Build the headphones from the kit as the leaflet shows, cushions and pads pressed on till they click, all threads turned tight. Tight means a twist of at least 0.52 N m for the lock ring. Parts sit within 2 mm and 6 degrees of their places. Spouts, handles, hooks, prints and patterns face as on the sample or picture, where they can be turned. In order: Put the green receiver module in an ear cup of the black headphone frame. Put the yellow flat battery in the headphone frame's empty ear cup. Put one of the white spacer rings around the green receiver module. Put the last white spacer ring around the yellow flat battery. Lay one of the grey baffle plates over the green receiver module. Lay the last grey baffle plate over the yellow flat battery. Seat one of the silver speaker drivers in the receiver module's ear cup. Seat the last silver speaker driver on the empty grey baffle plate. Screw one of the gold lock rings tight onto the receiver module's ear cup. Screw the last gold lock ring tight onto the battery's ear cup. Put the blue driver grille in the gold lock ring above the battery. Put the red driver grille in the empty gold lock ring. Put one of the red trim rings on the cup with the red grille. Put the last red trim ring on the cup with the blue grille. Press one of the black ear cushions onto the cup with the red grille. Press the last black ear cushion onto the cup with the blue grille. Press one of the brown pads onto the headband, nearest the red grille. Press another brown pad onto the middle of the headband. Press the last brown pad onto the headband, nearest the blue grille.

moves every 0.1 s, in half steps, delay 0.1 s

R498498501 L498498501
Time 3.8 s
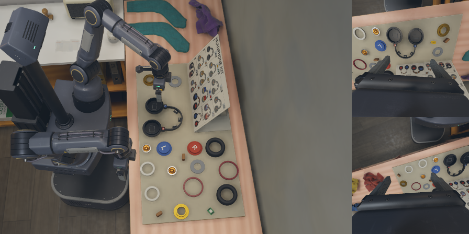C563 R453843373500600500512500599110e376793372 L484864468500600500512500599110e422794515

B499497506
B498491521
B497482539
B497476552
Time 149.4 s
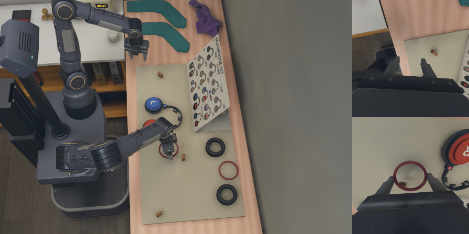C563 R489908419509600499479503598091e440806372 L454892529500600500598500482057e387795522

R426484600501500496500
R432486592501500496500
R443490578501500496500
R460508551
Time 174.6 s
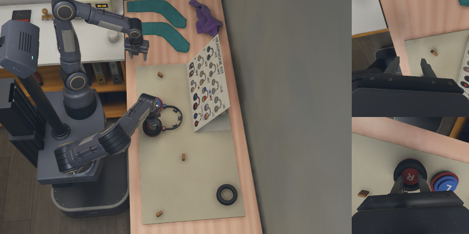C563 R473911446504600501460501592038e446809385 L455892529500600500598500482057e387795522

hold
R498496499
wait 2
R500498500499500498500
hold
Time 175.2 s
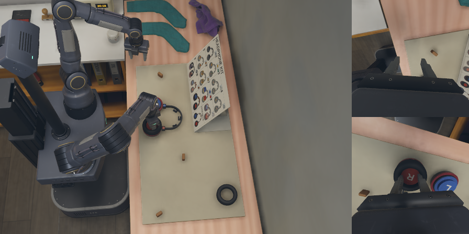C563 R473910446504600500460502592038e446809385 L455892529500600500598500482057e387795522

R499500498502500499500
R499504496504500501496
R497504497
R497502497502500499500
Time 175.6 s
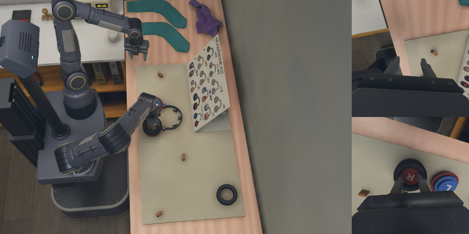C563 R473911446504600502460500592038e446809384 L454892529500600500598500482057e387795522

R498500499
hold
R498498499500500500496
hold
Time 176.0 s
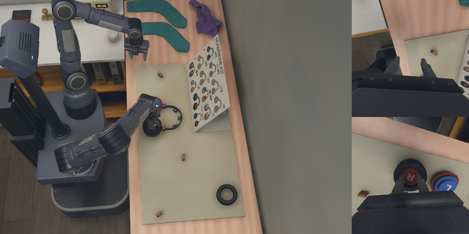C563 R473911445504600502460500592030e446809384 L454892529500600500598500482057e387795522

hold
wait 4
R499502498
hold
hold
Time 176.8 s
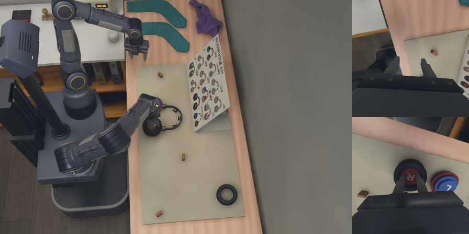C563 R473912445504600502460500592030e446809384 L454892529500600500598500482057e387795522

hold
R499478498
R504460493
R523460477501502498500
R544476456501504498491
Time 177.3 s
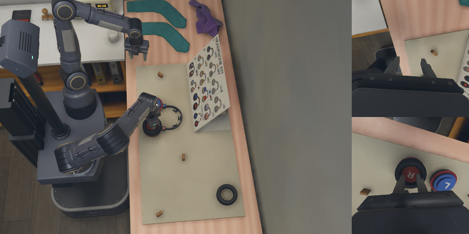C563 R474906444504600502460500592030e443807381 L454892529500600500598500482057e387795522

R565492436501504496500
R580500423501504496500
R586504415501504496500e510518456
R590504412500506494500e512522455
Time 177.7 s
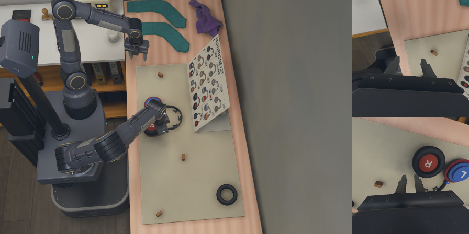C563 R489905431507600503463500593021e444809373 L454892529500600500598500482057e387795522

R590504412502506493500e514522461
R588504415502504493500
R588504415502504493500
R590504414500506494500
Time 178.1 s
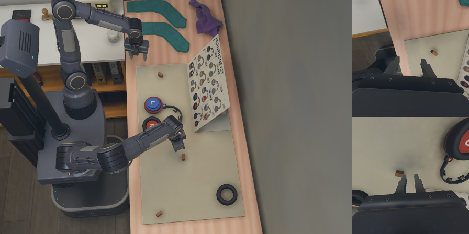C563 R508906412511599504467500594021e446814365 L454892529500600500598500482057e387795522

R590502414500506494500
R587504417502504493500
R588504415502506493500
R590504414500506494500
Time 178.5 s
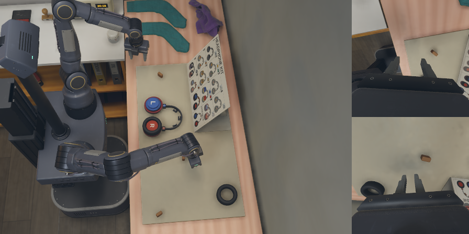C563 R527907394515599505470500595021e452822360 L454892529500600500598500482057e387795522

R588502415500506494500
R588502415502504493500
R587502417502504493500
R583502425500504494500
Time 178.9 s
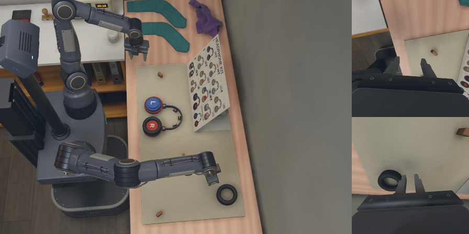C563 R546908376519598505474500596021e460835359 L455892529500600500598500482057e387795522

R566502438501504496500
R546502458501504496500
R523498479
hold
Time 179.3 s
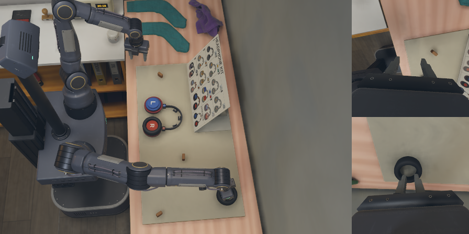C563 R558909364522597506476499597021e467848363 L455892529500600500598500482057e387795522

hold
hold
hold
hold
hold
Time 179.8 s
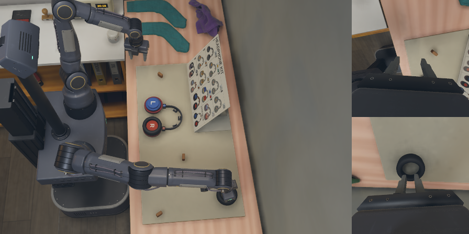C563 R559908364522597505476500597021e467848363 L455892529500600500598500482057e387795522

R497498503
hold
hold
hold
R496520501
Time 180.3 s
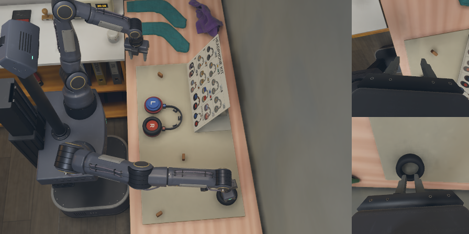C563 R558908364522597505476500597021e467848363 L455892529500600500598500482057e387795522

R496540501
R496542499
R498528499500500500517
R498512499
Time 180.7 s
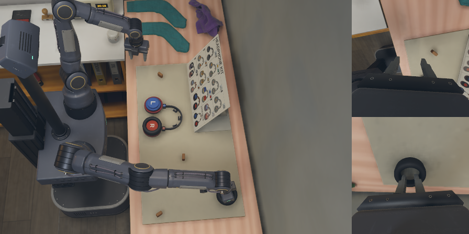C563 R558916364522597505476500597021e467850362 L455892529500600500598500482057e387795522

R498502501
hold
hold
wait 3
R489490511
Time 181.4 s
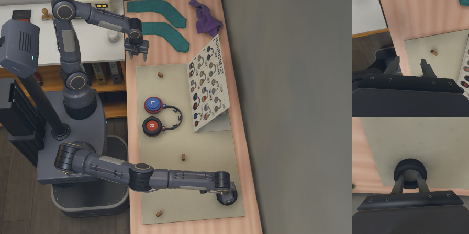C563 R558917364522597505476500597035e467850362 L455892529500600500598500482057e387795522

R477482527e489470489
R459478553501500502500e475450486
R442482575
R430480590499500502500
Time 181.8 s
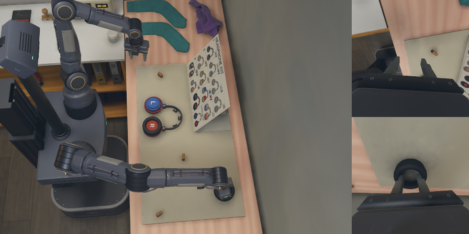C563 R552914372521598505476500597035e462839359 L455892529500600500598500482057e387795522

R425480596499500504500
R425480596
R425482596501500504500
R425480596499500504500
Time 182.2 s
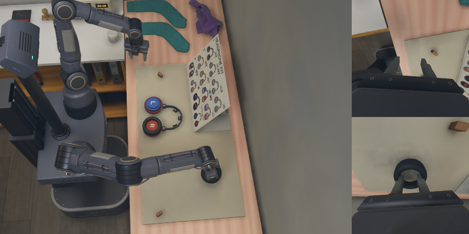C563 R537910392520598505477500597035e456826364 L454892529500600500598500482057e387795522

R425480596e481462528
R424480598499500504500
R427482593
R427480595
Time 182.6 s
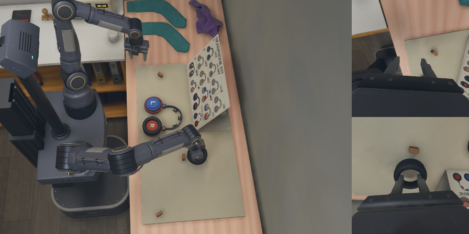C563 R522906413517598504477500597035e452817371 L454892529500600500598500482057e387795522

R427480593501500504500
R427480593
R427480595499498504500
R425480596
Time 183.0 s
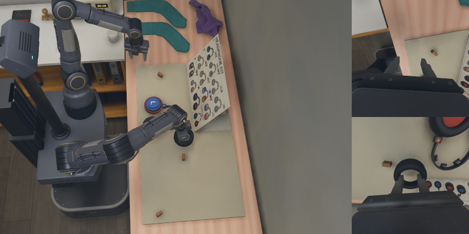C563 R507902434515599504477500597035e449812380 L455892529500600500598500482057e387795522

R425482594499500504500e497492549
R427480593e498496551
R427480595501500504500
R423482596
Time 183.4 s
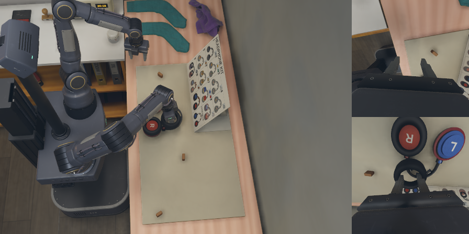C563 R492898454513599503477500597035e447810391 L454893529500600500598500482057e387795522

R425484594499500504500
R437496580
R451512562
R469530538
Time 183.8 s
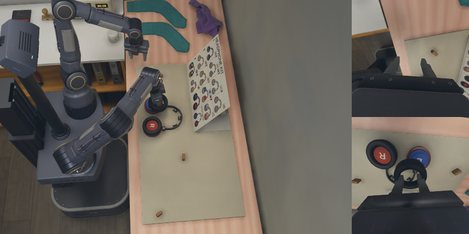C563 R478897473511599502477500597035e446810404 L454893529500600500598500482057e387795522

R486538516
R495528504
hold
hold
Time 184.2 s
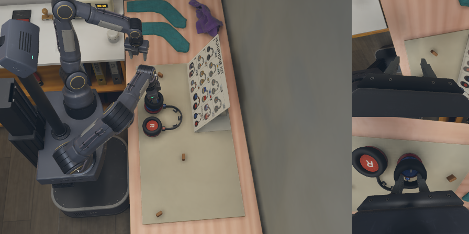C563 R475903477510599503477500597035e447812408 L455893529500600500598500482057e387795522

R499498496
R499500496
R499508496501500502500
R499516496499500502500
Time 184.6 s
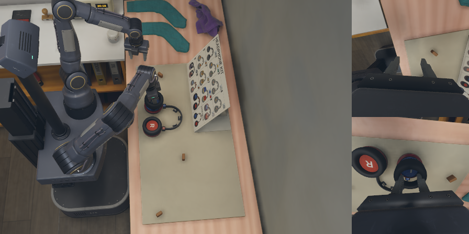C563 R475904477510599503477500597035e447812407 L454893529500600500598500482057e387795522

R501520498
R501518498
R499514496
R495510497501500502500
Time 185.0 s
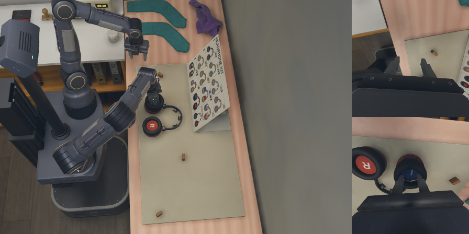C563 R475908477509600502477500597035e448814409 L454893529500600500598500482057e387795522

R491506496
R489502497
R491502496e503502497
R495504497499500498500e504504499
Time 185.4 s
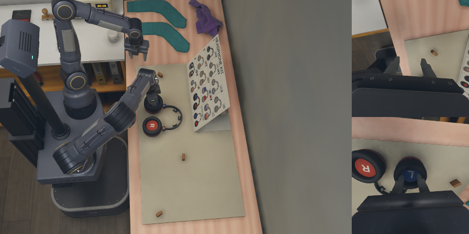C563 R474909476509600502476500597035e449814408 L454893529500600500598500482057e387795522

R495504497502500491500
R493506498504500484500
R495508497504500484500
R497504497503500489500
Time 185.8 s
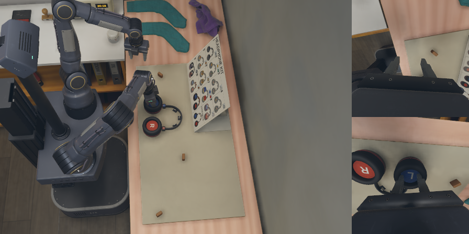C563 R473910476518598504476500597035e446812409 L454893529500600500598500482057e387795522

R497502497503500495500
R499502498
R499502498
hold
R498502499500500500511
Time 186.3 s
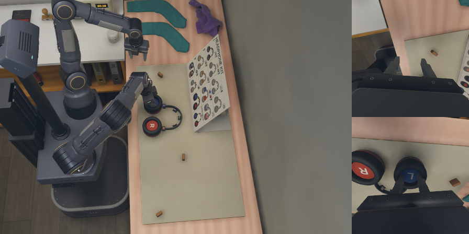C563 R473910476520598505476500597035e445811409 L454893529500600500598500482057e387795522

hold
R499504498
R499510498
R501518498
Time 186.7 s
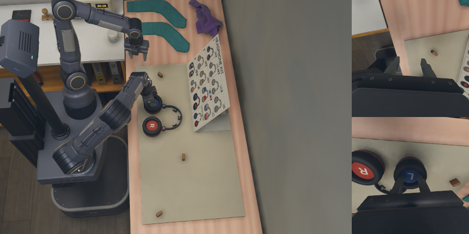C563 R473911476521598505476500597038e445811409 L454892529500600500598500482057e387795522

R502526499
R504532499
R504534499
hold
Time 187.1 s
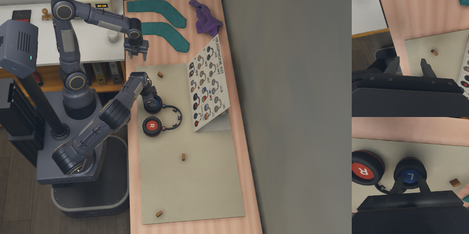C563 R473911476521598505476500597038e445811410 L454892529500600500598500482057e387795523

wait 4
R501518498
R499504498
R497498497504500499500
R499492496506500500500
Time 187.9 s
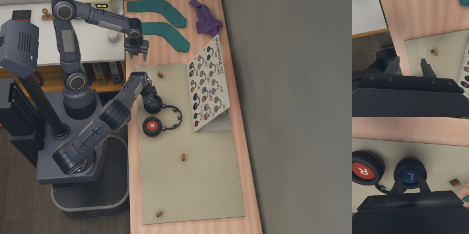C563 R473911476521598505477500597038e444811409 L455893529500600500598500482057e387795522

R499492496
hold
hold
hold
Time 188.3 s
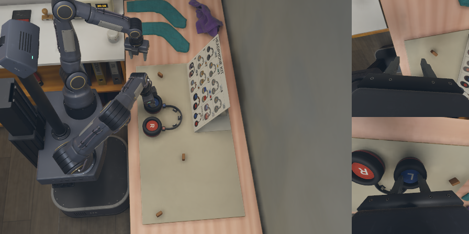C563 R473910476521598507476498597038e444810408 L455892529500600500598500482057e387795522

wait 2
R498502499498500499500
R498504501496500499496
R498504501
hold
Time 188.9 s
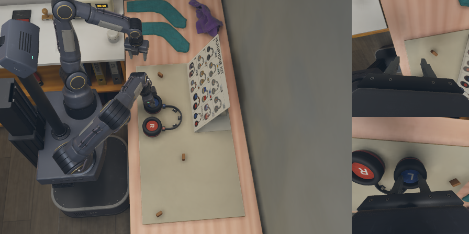C563 R473911476521598505476500597039e444811410 L454892529500600500598500482057e387795522

hold
R498498499500500500496
hold
hold
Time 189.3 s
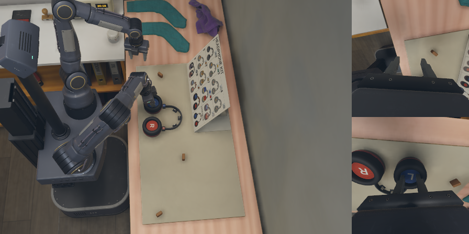C563 R473911476521598505476501597029e444811410 L454892529500600500598500482057e387795522

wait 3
R499500496
R500500494
hold
hold
